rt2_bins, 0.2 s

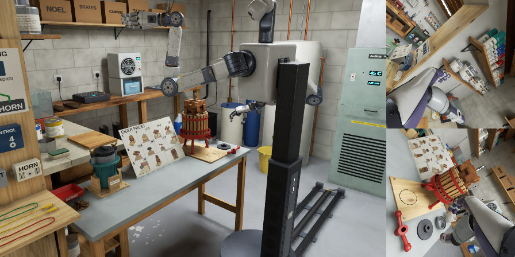R 400 -295 232, 41 -9 -91, 73 63 27, 60, tips 15 9 125, 24 84 126, 6 84 125, -10 40 66, -21 40 59. L 547 418 882, 100 3 0, 3 -100 1, 96, tips 15 12 123, 21 -106 124, 4 -106 125, -13 -107 122, -28 -104 102. Base. Camera -704 1308 781, 66 -69 -30, -72 -69 0

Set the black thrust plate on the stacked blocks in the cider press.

0 128 128 128 128 128 128 97 128 128 128 128 128 128 128 128 128 128 128 128 128 128 128 128 128 128 128 128 128 0 128 128 128 128 128 128 128 128 128 128 128 128 128 128 128 131 78 126
